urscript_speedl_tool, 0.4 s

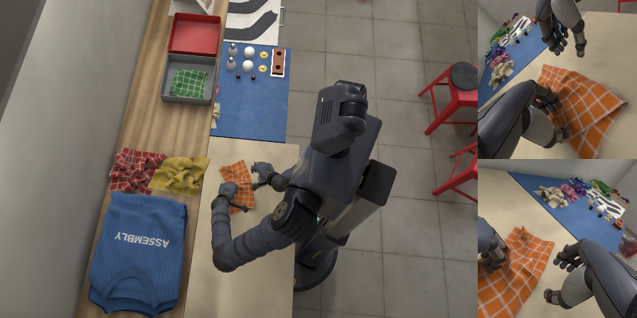R 103 1721 648, -20 98 0, -32 -7 95, 46, tips 14 16 125, 21 77 126, 4 77 125, -13 77 121, -28 79 109. L -4 1759 567, 6 100 2, -24 4 -97, 32, tips 15 -24 124, 21 -71 125, 4 -70 125, -12 -71 121, -27 -73 110. Base. Camera 1784, 1 92 39, 100 -1 0

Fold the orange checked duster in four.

speedl(in_tool([0.000, 0.000, 0.000, 0.00, 0.00, 0.00]), a=5) # right
rq_move(134) # right
set_thumb([0.000, 0.000, 0.000]) # right
set_index([0.000, 0.000, 0.000]) # right
set_middle([0.000, 0.000, 0.000]) # right
set_ring([0.000, 0.000, 0.000]) # right
set_little([0.000, 0.000, 0.000]) # right
speedl(in_tool([-0.001, 0.001, 0.026, 0.00, 0.00, -0.01]), a=5) # left
rq_move(170) # left
set_thumb([0.000, 0.000, 0.000]) # left
set_index([0.000, 0.000, 0.000]) # left
set_middle([0.000, 0.000, 0.000]) # left
set_ring([0.000, 0.000, 0.000]) # left
set_little([0.000, 0.000, 0.000]) # left
set_base([0.000, 0.000, 0.000])
